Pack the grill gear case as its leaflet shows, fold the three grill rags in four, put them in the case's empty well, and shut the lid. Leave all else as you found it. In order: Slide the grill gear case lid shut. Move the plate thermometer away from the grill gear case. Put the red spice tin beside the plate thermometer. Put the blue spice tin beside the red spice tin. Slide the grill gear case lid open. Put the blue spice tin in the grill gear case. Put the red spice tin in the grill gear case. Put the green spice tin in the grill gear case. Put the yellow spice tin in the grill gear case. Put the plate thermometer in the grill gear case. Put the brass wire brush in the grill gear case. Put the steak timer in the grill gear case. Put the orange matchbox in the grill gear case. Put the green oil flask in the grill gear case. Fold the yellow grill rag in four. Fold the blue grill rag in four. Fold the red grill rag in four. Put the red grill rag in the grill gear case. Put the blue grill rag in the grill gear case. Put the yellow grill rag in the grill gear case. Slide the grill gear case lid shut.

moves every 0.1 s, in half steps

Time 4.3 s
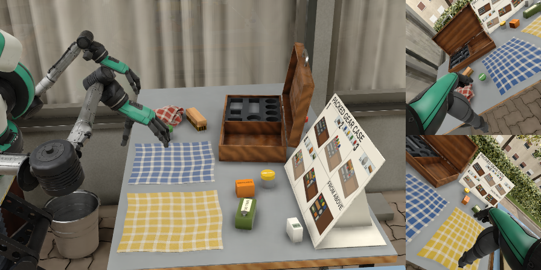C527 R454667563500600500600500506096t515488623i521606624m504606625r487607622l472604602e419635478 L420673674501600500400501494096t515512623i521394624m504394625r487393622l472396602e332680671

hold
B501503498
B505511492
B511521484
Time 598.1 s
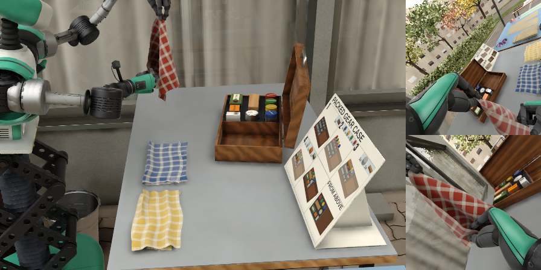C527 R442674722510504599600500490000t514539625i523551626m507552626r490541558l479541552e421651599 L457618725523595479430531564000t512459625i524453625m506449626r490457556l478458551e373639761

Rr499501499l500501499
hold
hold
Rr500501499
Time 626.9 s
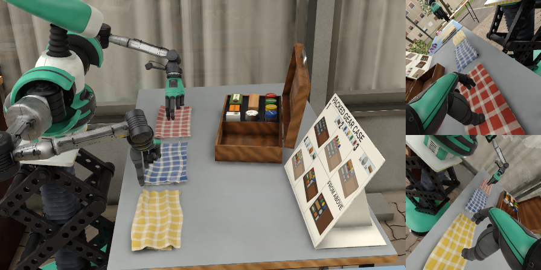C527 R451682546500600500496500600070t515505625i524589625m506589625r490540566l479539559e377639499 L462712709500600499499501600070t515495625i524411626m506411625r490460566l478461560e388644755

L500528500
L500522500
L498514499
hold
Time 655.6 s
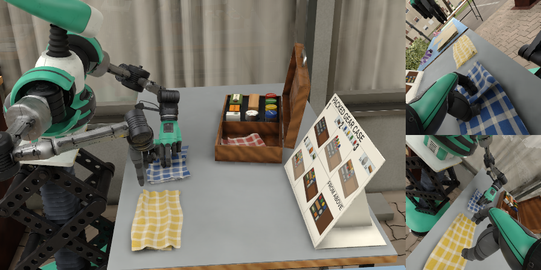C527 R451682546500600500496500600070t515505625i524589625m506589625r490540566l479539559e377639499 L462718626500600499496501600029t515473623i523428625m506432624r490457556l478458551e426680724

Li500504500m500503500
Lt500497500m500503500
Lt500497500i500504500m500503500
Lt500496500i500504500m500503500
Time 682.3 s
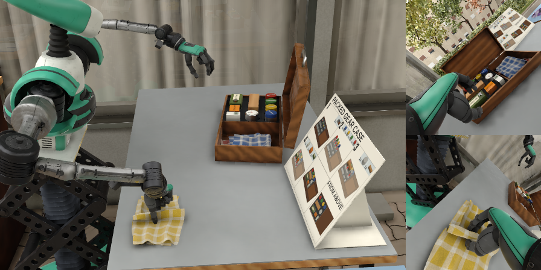C527 R457719547500600501497499600019t515525625i524558626m506559625r490540566l479539559e388641499 L494672714532594487413534534041t515481624i524425625m506425625r490460566l479461560e378630755

Rt500506500i500493500m500495500
Rt500506500i500493499m500495500
Rt500507500i500493499m500495500
Rt500507499i499494498m500495500
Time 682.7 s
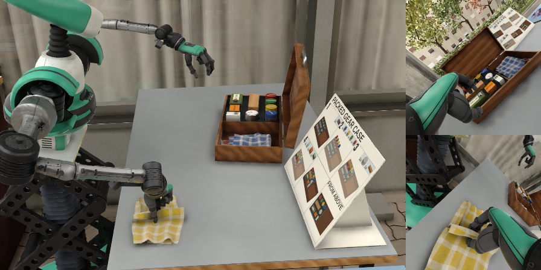C527 R457719547500600501497499600008t515530625i524551626m506554625r490540566l479539559e388641499 L494672714532594487413534534041t515481624i524425625m506425625r490460566l479461560e378630755

Rt500508500m500495500
R500504500t501503499m500495500
Rt501506499i499499500m500499499
Rt501511497i499496499m499496498r500500498l500500499
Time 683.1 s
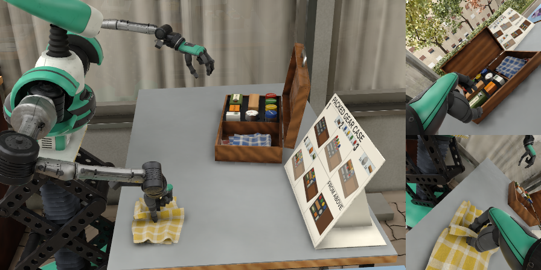C527 R457719547500600501497499600003t514532625i524549625m507550626r490540566l479539559e388641499 L494672714532594487413534534041t515481624i524425625m506425625r490460566l479461560e378630755

Rt502516496i498494498m499495497r500500497l500500497
hold
Rr500500497
Rr500500497l501501498
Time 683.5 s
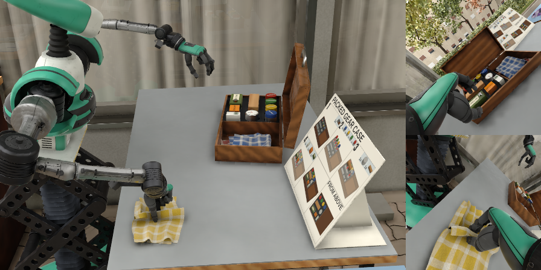C527 R457719547500600501497499600001t514533625i524548625m506550625r490540562l479539556e388641499 L494672714532594487413534534041t515481624i524425625m506425625r490460566l479461560e378630755

Rl501501498
Rm499494497r500500497l501501498
Rl500500498
Rr500501497l500500498
Rm500494497l500500498
R500498500t502517494i498493497m500493496r500501498l500501498
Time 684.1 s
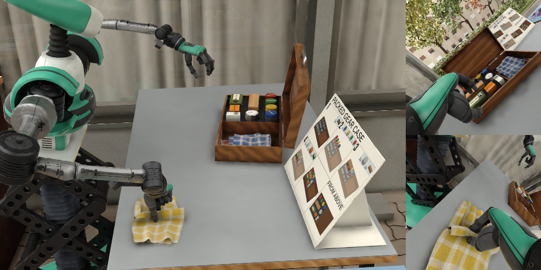C527 R457719547500600501497499600001t514533625i524548625m506550625r490541558l479540552e388641499 L494672714532594487413534534041t515481624i524425625m506425625r490460566l479461560e378630755

R500492500t502518494i498492497r500501498
R500486500
R500482500r499501499l500501499
R500480500t502518494r499501499
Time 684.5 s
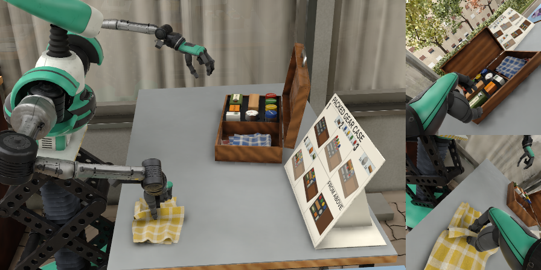C527 R457716547500600501497499600000t515533625i525548625m506549625r490542556l478542551e388641499 L494672714532594487413534534041t515481624i524425625m506425625r490460566l479461560e378630755

R498478499
R498472499
R500464500r500501500
R500456500
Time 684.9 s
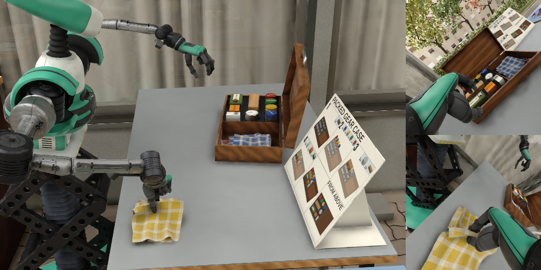C527 R457710547500600501497499600000t515533625i525548625m506549625r490543556l478542551e386640499 L494672714532594487413534534041t515481624i524425625m506425625r490460566l479461560e378630755

R500454500
R500452500
R498454499
R500454500
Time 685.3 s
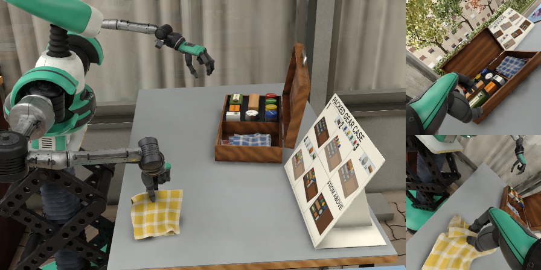C527 R457700547500600501497499600000t515533625i525548625m506549625r490543556l478542551e384639499 L494672714532594487413534534041t515481624i524425625m506425625r490460566l479461560e378630755

R502454501
R503454503502502501500
R504454508502506501500
R508456514502508501500
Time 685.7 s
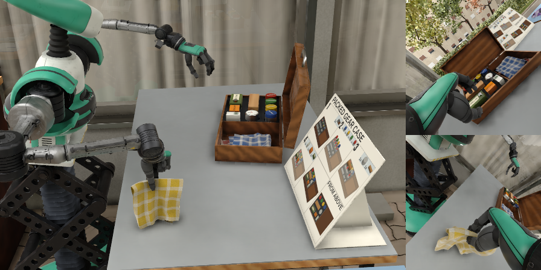C527 R458690548500600502500498600000t515533625i525548625m506549625r490543556l478542551e383639499 L494672714532594487413534534041t515481624i524425625m506425625r490460566l479461560e378630755

R510458519502510501500
R513460522502512501500
R513462524503512499500
R511466521503510499500
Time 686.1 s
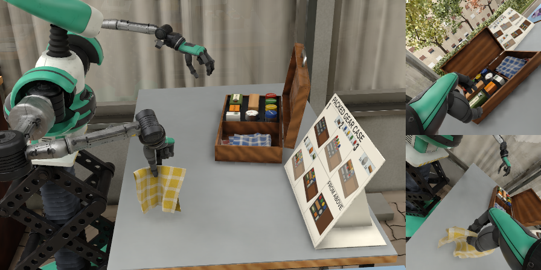C527 R460682553500600503508497600000t514533625i525548625m506549625r490543556l478542551e384638499 L494672714532594487413534534041t515481624i524425625m506425625r490460566l479461560e378630755

R508472518502508501500
R507480511502506501500
R502490505
hold
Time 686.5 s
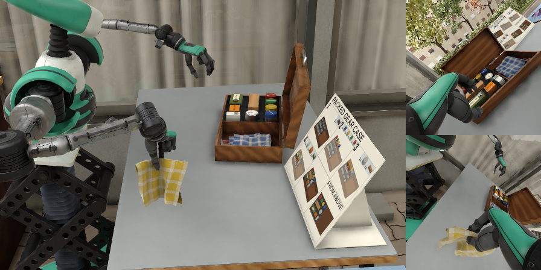C527 R461679555500600504511496599000t514533625i525548625m506550625r490543556l478542551e385638499 L494672714532594487413534534041t515481624i524425625m506425625r490460566l479461560e378630755

hold
R500500500
hold
hold
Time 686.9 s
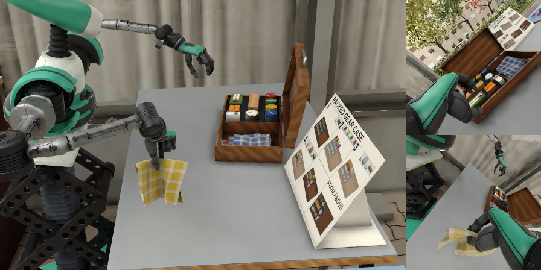C527 R462679555500600504511496599000t514533625i525548625m506550625r490543556l478542551e385638499 L494672714532594487413534534041t515481624i524425625m506425625r490460566l479461560e378630755

hold
hold
hold
hold
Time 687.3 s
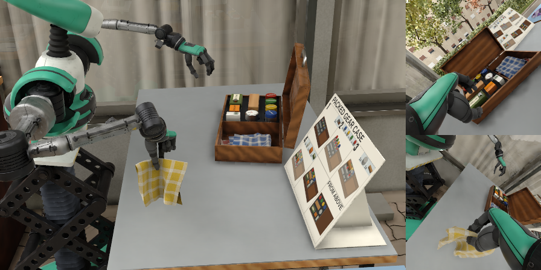C527 R462679555500600504511496599000t514533625i525548625m506550625r490543556l478542551e385638499 L494672714532594487413534534041t515481624i524425625m506425625r490460566l479461560e378630755

hold
hold
hold
R502500511500506500500
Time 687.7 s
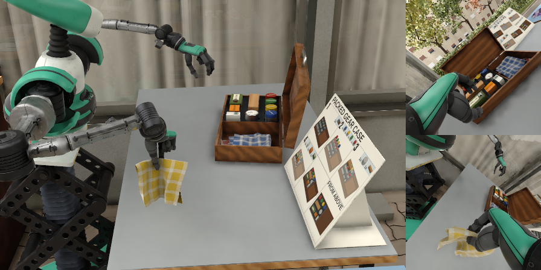C527 R462679555500600504511496599000t514533625i525548625m506549625r490543556l478542551e385638499 L494672714532594487413534534041t515481624i524425625m506425625r490460566l479461560e378630755

R506498524501512498500
R511498540501518498500
R513500552501522498500
R515500559502526501500
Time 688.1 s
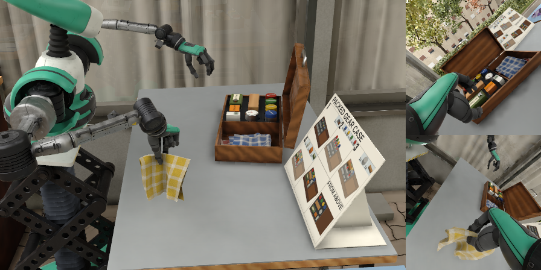C527 R464679563502600504525496597000t514533625i525548625m506550625r490543556l478542551e387638499 L494672714532594487413534534041t515481624i524425625m506425625r490460566l479461560e378630755

R516500561503528499500
R517500564501530498500
R516500566501530498500
R515498563503528499500
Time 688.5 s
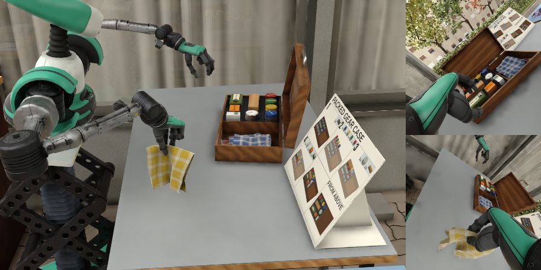C527 R468680576503600504544495590000t514533625i525547625m506550625r490543556l478542551e393639499 L494672714532594487413534534041t515481624i524425625m506425625r490460566l479461560e378630755

R515500563503528497500
R515500563501530496500m499492496
R517500564501530498500
R517498564503528499500e564496517
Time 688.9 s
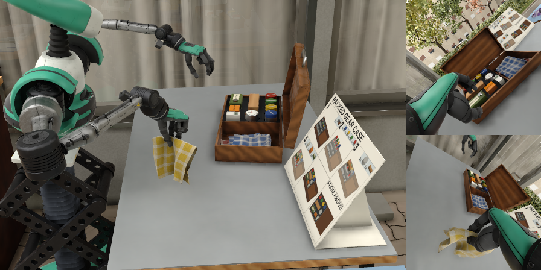C527 R471680589504600504561494579000t513533625i525547625m506550625r490543556l478542551e403640501 L494672714532594487413534534041t515481624i524425625m506425625r490460566l479461560e378630755

R517498564503528499500e565496520
R515498563501530498500e571496526
R514500565501530498500
R516500566501530498500
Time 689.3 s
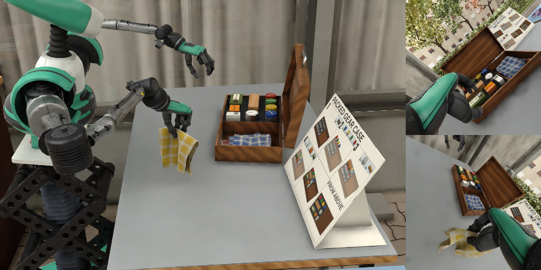C527 R475680603506600503576493565000t513533625i525547625m506550625r490543556l478542551e418639506 L494672714532594487413534534041t515481624i524425625m506425625r490460566l479461560e378630755

R517500564503528499500
R515500563503528499500
R515500563501530498500
R514500565501530498500
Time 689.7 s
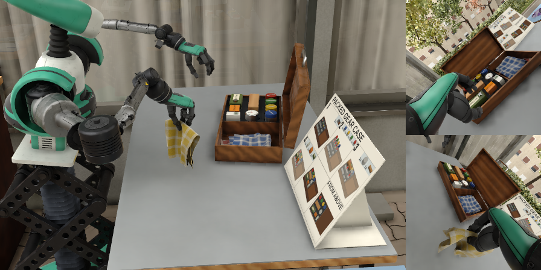C527 R478680615507600502588492547000t513533625i525547625m506550625r490543556l478542551e434639517 L494672714532594487413534534041t515481624i524425625m506425625r490460566l479461560e378630755

R517500564501530498500
R517500564503528499500e563492578
R517500564501528498500
R515500563501528498500
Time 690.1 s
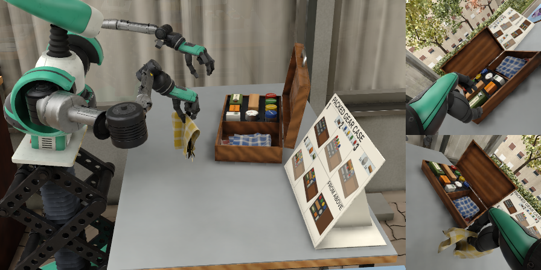C527 R482680629509600501595491529000t513533625i525547625m506550625r490543556l478542551e448638533 L494672714532594487413534534041t515481624i524425625m506425625r490460566l479461560e378630755

R515500563501530498500
R515500563503530499500
R517500564501528498500
R517500564501528498500e526492593
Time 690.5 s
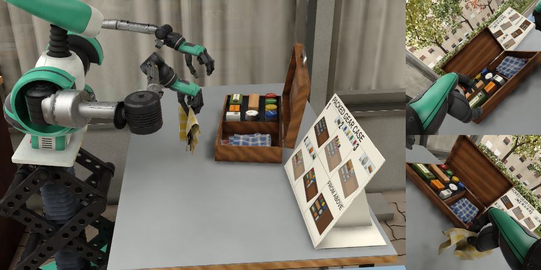C527 R486680642510600500599490508000t513534625i525547625m506550625r490543556l478542551e456638551 L494672714532594487413534534041t515481624i524425625m506425625r490460566l479461560e378630755

R515500563501528498500
R513500558501526498500
R513500552500524500500
R509500540500518500500
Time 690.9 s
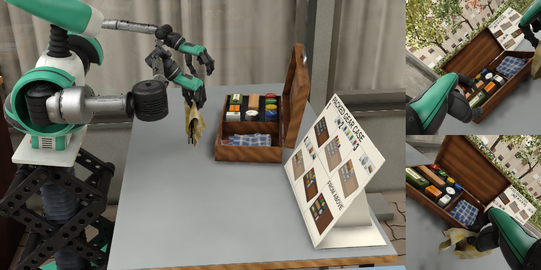C527 R489680653510600498599490490000t513534625i524547625m506550625r490543556l478542551e459637569 L494672714532594487413534534041t515481624i524425625m506425625r490460566l479461560e378630755

R506500525501512498500
R504500512
hold
R500498500
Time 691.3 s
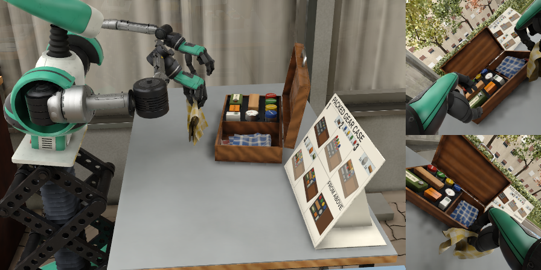C527 R490680656511599498598489487000t513534625i524547625m506550625r490543556l478542551e459638574 L494672714532594487413534534041t515481624i524425625m506425625r490460566l479461560e378630755

R498498499502500501500
hold
hold
hold
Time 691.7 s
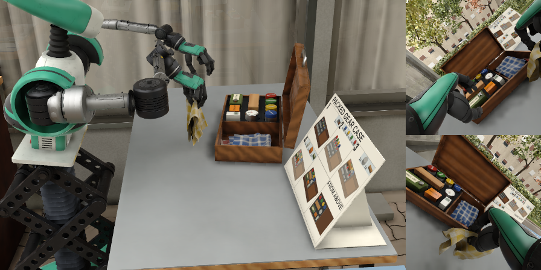C527 R489680656510599499599490486000t513534625i524547625m506550625r490543556l478542551e459638574 L494672714532594487413534534041t515481624i524425625m506425625r490460566l479461560e378630755

hold
hold
hold
hold
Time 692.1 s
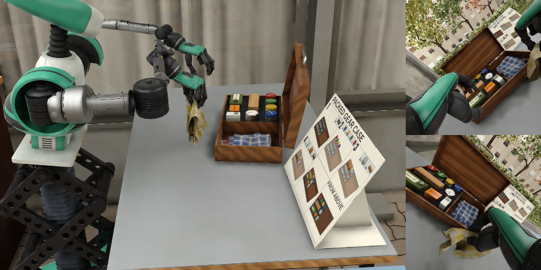C527 R489680656510599499599490486000t513534625i524547625m506550625r490543556l478542551e459638574 L494672714532594487413534534041t515481624i524425625m506425625r490460566l479461560e378630755

hold
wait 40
R512508496
R525516494
R535522492
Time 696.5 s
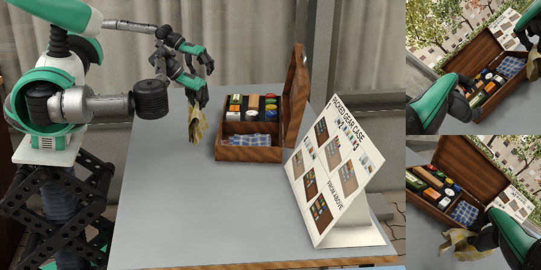C527 R492682655510599499599490486000t513534625i524547625m506550625r490543556l478542551e459639573 L494672714532594487413534534041t515481624i524425625m506425625r490460566l479461560e378630755

R538524490e500504494
R538524489
R538524490
R538522490
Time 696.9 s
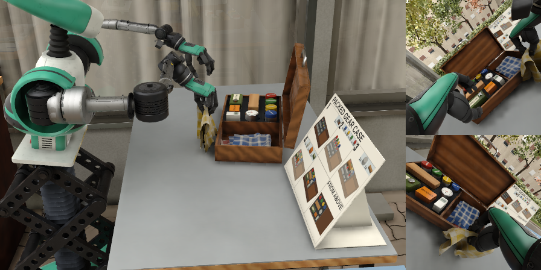C527 R500687653510599499599490486000t513534625i524547625m506550625r490543556l478542551e459640572 L494672714532594487413534534041t515481624i524425625m506425625r490460566l479461560e378630755

R540520491499500502500
R541516494
R541512494
R540510496502500501500
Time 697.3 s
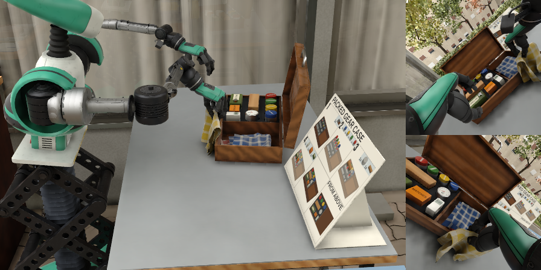C527 R508691651509600498599491487000t513534625i524547625m506550625r490543556l478542551e459642572 L494672714532594487413534534041t515481624i524425625m506425625r490460566l479461560e378630755

R541512494501500503500
R540512496e500500506
R540512496
R538510495502500501500
